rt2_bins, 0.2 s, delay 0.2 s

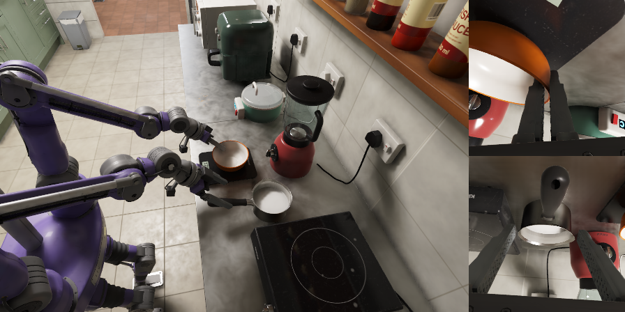R 481 -3 995, 65 -1 -76, 0 100 -1, 80. L 508 268 921, 62 10 -78, -47 84 -27, 6. Camera 421 -437 1658, 13 66 -74, 98 -19 1

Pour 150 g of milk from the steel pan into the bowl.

0 143 129 115 128 107 129 80 127 128 130 128 128 128 135
